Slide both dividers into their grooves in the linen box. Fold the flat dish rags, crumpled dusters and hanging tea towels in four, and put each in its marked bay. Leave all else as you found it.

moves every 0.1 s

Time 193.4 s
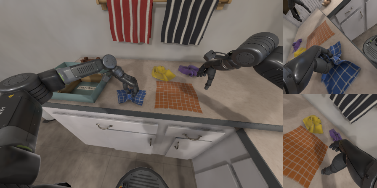C544 R580576350501600505507495600085t515497625i522596626m504597626r487597622l473597606e627554266 L485605356501600500401501512001t520457622i529440625m504440625r487444622l473443609e404557310 E508542

L499473499499500500500t501466480m501512495
L499472499i493524490r500502500
L499471499i499526488
L498471499500500501500i501528488l500501500e502485500
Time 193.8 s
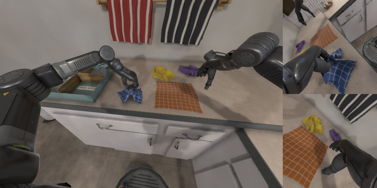C544 R580576350501600505507495600085t515497625i522596626m504597626r487597622l473597606e627554266 L484595356501600499401501512000t518453621i518437626m504441625r487446622l473444609e404553310 E508542

L497471498500499501500r500501500e501484499
L496471497500497501500m501512495e498486497
L494471497500495500500e496486496
L492473497500493500500
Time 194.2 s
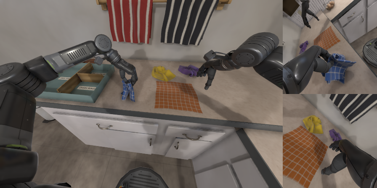C544 R580576350501600505507495600085t515497625i522596626m504597626r487597622l473597606e627554266 L483586356500600499400500510000t520454621i522437626m504441625r487446622l473445609e404547309 E508542

L491472497500491500500
L491472496500490500500
L491473496500490501500t502468480
L491476496500490501500
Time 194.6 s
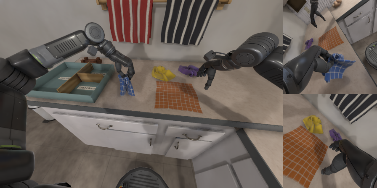C544 R580576350501600505507495600085t515497625i522596626m504597626r487597622l473597606e627554266 L480574355500600499400500496000t520454621i522437626m504441625r487446622l473445609e401543306 E508542

L492480497500491500500
L493485497500493500500
hold
L498496498
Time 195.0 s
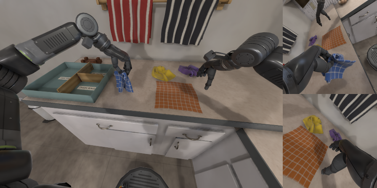C544 R580576350501600505507495600085t515497625i522596626m504597626r487597622l473597606e627554266 L477568354499600499401499487000t520454621i522437626m504441625r487446622l473445609e398540304 E508542

hold
hold
hold
hold
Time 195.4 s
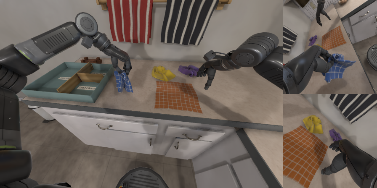C544 R580576350501600505507495600085t515497625i522596626m504597626r487597622l473597606e627554266 L477568354499600499401499487000t520454621i522437626m504441625r487446622l473445609e398540304 E508542

hold
hold
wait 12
L495498495501497500500
L489496491501493500500
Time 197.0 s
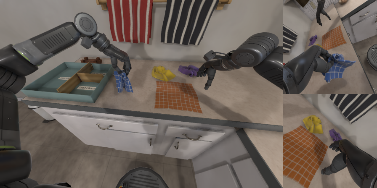C544 R580576350501600505507495600085t515497625i522596626m504597626r487597622l473597606e627554266 L476568353499600499401499485000t520454621i522437626m504441625r487446622l473445609e397540303 E508542

L482494486501489500500e479495481
L476493482500487499500
L472493479500485499500
L470493479500484500500
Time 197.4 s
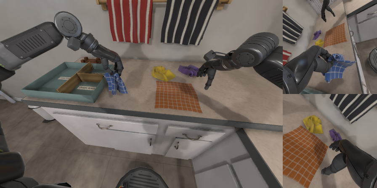C544 R580576350501600505507495600085t515497625i522596626m504597626r487597622l473597606e627554266 L467566347500600500406500467000t519454621i522437626m504441625r487446622l473445609e388539295 E508542

L470494480500483500500
L470495481500483500500m500513494
L469497482500483500500
L469497483500483500500r501501499
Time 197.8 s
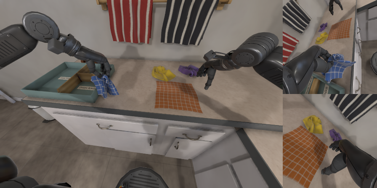C544 R580576350501600505507495600085t515497625i522596626m504597626r487597622l473597606e627554266 L455565340500600500416500446000t519454621i522437626m504441625r487446622l473445609e379542283 E508542

L469498484500483500500
L469499485500483500500
L468501485500483501500r500501500
L468502485500483501500
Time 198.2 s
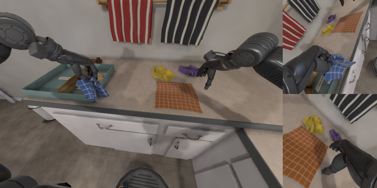C544 R580576350501600505507495600085t515497625i522596626m504597626r487597622l473597606e627554266 L443565334500600500430501428000t519454621i522437626m504441625r488446622l473445609e372546272 E508542

L467503486500482500500
L467504486500482500500
L466506488500482500500l500501500
L467507489499483501500
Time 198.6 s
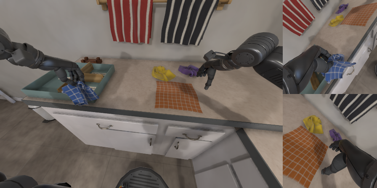C544 R580576350501600505507495600085t515497625i522596626m504597626r487597622l473597606e627554266 L430567330501600501449501414000t518454621i522437626m503441626r487446622l473445609e367552261 E508542

L468507492499483500500
L468507494500484500500
L467508498500484500500
L466509502499485501500
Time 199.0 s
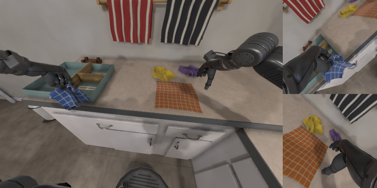C544 R580576350501600505507495600085t515497625i522596626m504597626r487597622l473597606e627554266 L417570328501600500469501405000t518454621i522437626m503441626r487446622l473446609e365557252 E508542

L465511507498485501500
L465513512497486501500
L472513515496488501500
L483510518495493502500
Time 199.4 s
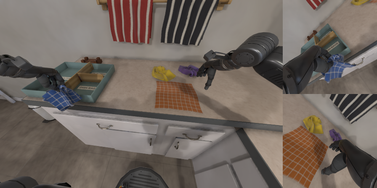C544 R580576350501600505507495600085t515497625i522596626m504597626r487597622l473597606e628554267 L405575332500600496486496401000t518454621i522437626m503441626r487446622l473446609e365559249 E508542

L495506524494497502500i497528488
L502504532493499502500
L506503538493499501500
Re500500501 L507504541492500501500i497528488e513480543
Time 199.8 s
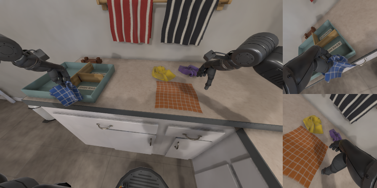C544 R580576350501600505507495600085t515497625i522596626m504597626r487597622l473597606e628554266 L405577344499599486488486402000t518454621i523438626m503441626r487446622l473446609e367554260 E508542

L506506540492500502500t503467479e515480541
L505507537492500502500e517482539
L505511534494500501500e517488535
L505514532495500501500
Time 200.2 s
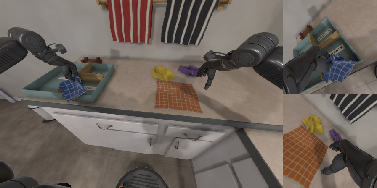C544 R580576350501600505507495600085t515497625i522596626m504597626r487597622l473597606e627554266 L406581358497597476488476404000t517454621i519438626m503441626r487446622l473446609e373547276 E508542

L505518530
L505521527r500502500
L504524524i500529487
L503526521
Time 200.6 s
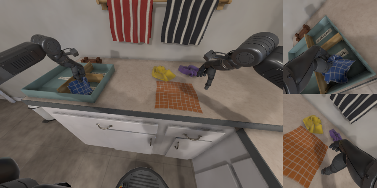C544 R580576350501600505507495600085t515497625i522596626m504597626r487597622l473597606e627554266 L408590369497596474488474404000t517454621i521438626m503441626r487447622l473446609e379547285 E508542

L502527517r500501499
L502526514
L502521510
L502516507
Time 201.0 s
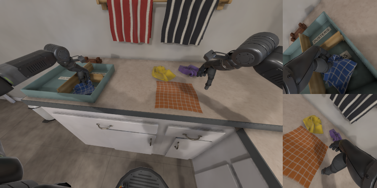C544 R580576350501600505507495600085t515497625i522596626m504597626r487597622l473597606e627554266 L408600375497597474488474404000t518454622i522438627m503441626r487447622l473446609e382549289 E508542

L501509503
hold
hold
hold
hold
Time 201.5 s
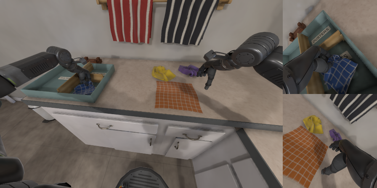C544 R580576350501600505507495600085t515497625i522596626m504597626r487597622l473597606e627554266 L409602375497597474488474404000t518454622i522438627m503441626r487447622l473446609e382550290 E508542

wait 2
L502499501502500500500
L503499502503500499500
L503500503504500499500
L503500503504500499500
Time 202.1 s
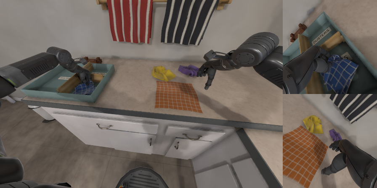C544 R580576350501600505507495600085t515497625i522596626m504597626r487597622l473597606e627554266 L409602376498597477488477403000t518454621i522438627m503441626r487447622l473446609e382551290 E508542

L503501503505500500500
L503500503504500500500e498498497
L502500502503499500500
hold
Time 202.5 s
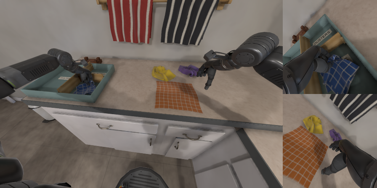C544 R580576350501600505507495600085t515497625i522596626m504597626r487597622l473597606e627554266 L410603378498598482488482402000t518454621i522438627m503441626r487447622l473446609e381551289 E508542

hold
hold
Lt502471482i497525489m501511494r500499500l499499500
Lt500489494i498513494m501503497r500493500l499492501
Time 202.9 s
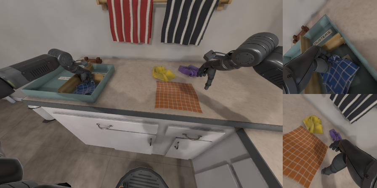C544 R580576350501600505507495600085t515497625i522596626m504597626r487597622l473597606e627554266 L410603378498599483489483402000t520455622i528439626m504440626r487446622l473445609e381551289 E508542

Lt497512501i497498498m501493499r500488500l499488500
L501499500500501500500t495520502i494492499m500491499r500485500l500486500
Lt497523503i497491500m500489500r500490500
Lt498516502m500487501r500494500l500493500
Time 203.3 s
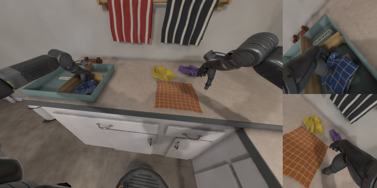C544 R580576350501600505507494600085t515497625i522596626m504597626r487597622l473597606e628554267 L410603378498599483488483402026t515475624i521432625m504437624r487431622l472431609e381551289 E508542

Lt500505501i499497501m500487502l500497500
Lt500499500m500489501
L502494502t500499500m500489501r500499500l500498500
L502489501
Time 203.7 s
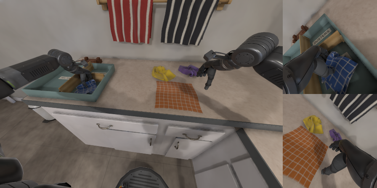C544 R580576350501600505507495600085t515497625i522596626m504597626r487597622l473597606e628554266 L410603378498598483488483402032t515477624i521430626m504429625r487430622l472428609e381551289 E508542

L501480502501501500500t500503500i500497499m500488500r500497500l500496500
L501473501502501500500
L501468501503501500500t500505500i500495500m500488500r500495500l500496500
L502469501504500499500m500490500
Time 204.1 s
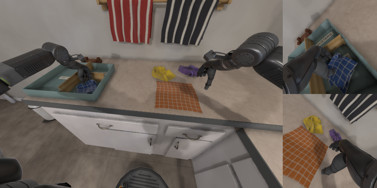C544 R580576350501600505507495600085t515497625i522596626m504597626r487597622l473597606e627554266 L410594378498599486487485402043t515480624i521426625m504419625r487426622l472423610e381549288 E508542

L502471501t500505500i500495500m500489500r500495500l500495500
L503475498503500500500m500502500
L504475497503500500500t500505500i500495500m500503500r500495500l500495500
L505477496503500500500m500505500
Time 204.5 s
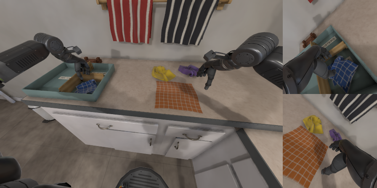C544 R580576350501600505507495600085t515497625i522596626m504597626r487597622l473597606e627554266 L411584378499599489488489401051t515485624i521421625m504418625r487421622l472418610e380547287 E508542

L507479496503500499500t500505500i500495500m500499500r501495500l500495500e499492496
L509481496504500499500
L508484497t500504500i500496500m500497500r500496500l500497500
L507488497502501500500i500498500
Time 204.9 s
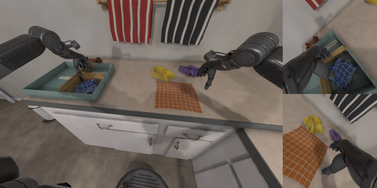C544 R580576350501600505507495600085t515497625i522596626m504597626r487597622l473597606e627554266 L414578377500600494488494401059t515490624i521416626m504416625r488416622l472413610e380544286 E508542

L505492498502500500500
L503496498501500500500
hold
hold
hold
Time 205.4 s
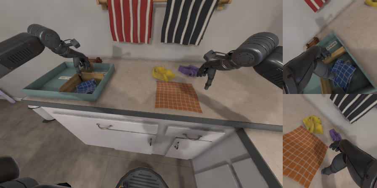C544 R580576350501600505507495600085t515497625i522596626m504597626r487597622l473597606e627554266 L415577377500600495487495401060t515491624i521416625m504416625r487415622l472413610e380544286 E508542

Li500499500m500501500
Lt500505501i498494501m500511497r500506498l500501500
Lt500513500i496486500m501532479r501528488l503518499
Lt501518499i495483499m502538461r502540469l505539487
L500498499t501516498i496486497m502527456r503537455l506546462
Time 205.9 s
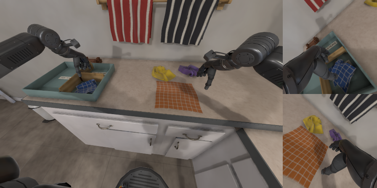C544 R580576350501600505507495600085t515497625i522596626m504597626r487597622l473597606e627554266 L415577377500600495487495401063t515502625i518402626m505446605r488442609l475433608e380544286 E508542

Lm501510470r502518457l504528453
Lm500501488r501505475l501508464
Lm500501496l500500487
Lt500501500r500500498l501500498
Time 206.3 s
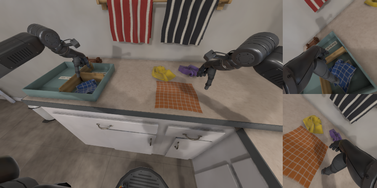C544 R580576350501600505507495600085t515497625i522596626m504597626r487597622l473597606e627554266 L415577377500600495487495401069t515512623i515399625m506456576r490460568l478461561e380544286 E508542

Lr500500498l501500498
Lm500500499l500500498
Lr500500499
L500499498500501500500t500499501i500496499l500500499
L500499496501503500500
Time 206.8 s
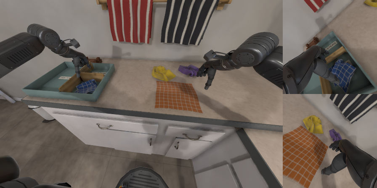C544 R580576350501600505507495600085t515497625i522596626m504597626r487597622l473597606e627554266 L415577377500600495487495401070t515512623i515398625m506457574r490460566l479461560e380544286 E508542

L499499494501506500500i500499500
L498499493501509500500t500495502i500506502m500500499r500499499
L497499492501511500500t500499500i500502500m500499500r500499500
L498499491502513499500t500497501i500502501m500500501
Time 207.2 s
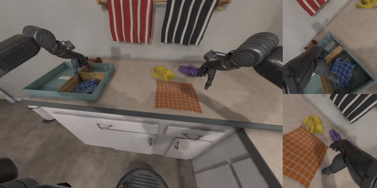C544 R580576350501600505507495600085t515497625i522596626m504597626r487597622l473597606e627554266 L414577375499600496474496403066t515510624i515401626m506456574r490459566l479461559e378545284 E508542

L498499491502514499500t500488503i500512502m500500499r500500499l500500499
L498500491501514499500t500497501i500502500m500501500r500500501l500499500
L498501491501514500500t500497500i500503500l500500501
L498501490501514500500m500500501r500500501l500500501
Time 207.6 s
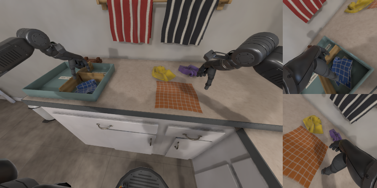C544 R580576350501600505507495600085t515497625i522596626m504597626r487597622l473597606e627554266 L413577372499600498457498410058t515504625i515405626m506457574r490459566l479461560e376547281 E508542

L498501490501514499500i500502499
L498501491501514499500t500498499
L498502491501515499500t500497500i500503500
L498503491501515500500t500496500i500502500
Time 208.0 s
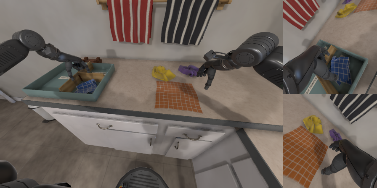C544 R580576350501600505507495600085t515497625i522596626m504597626r487597622l473597606e627554266 L412578369500600499442499418055t516502625i515407625m506457575r490460566l478461560e375549279 E508542

L498503491501515500500t500496500i500505500
L498503491501515500500
L499503491500515499500t499496500i499505500
L499503491500515499500t499496500
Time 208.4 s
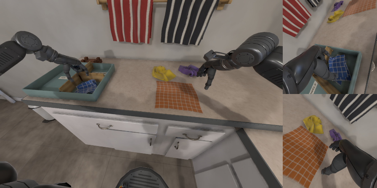C544 R580576350501600505507495600085t515497625i522596626m504597626r487597622l473597606e627554266 L411580366500600500425501434047t515497625i515413625m506457575r490460566l478461560e375550279 E508542

L499504492500515500500t500496500i500505500
L499504492501515500500t500496500e501500500
L499505492500515500500t500497500i500504500e502498503
L499506491500516500500t500497500
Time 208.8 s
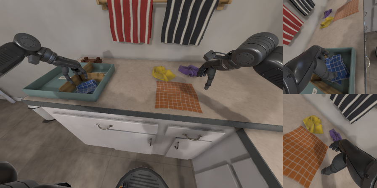C544 R580576350501600505507495600085t515497625i522596626m504597626r487597622l473597606e627554266 L411583363501600501413501450040t515493625i515418625m506457575r490460566l478461560e375551279 E508542

L499509491500517500500t500497500i500503500
L499513491500518500500t500497500
L499518492500517500500t500497500i500503500
L499521493500513500500t500496500
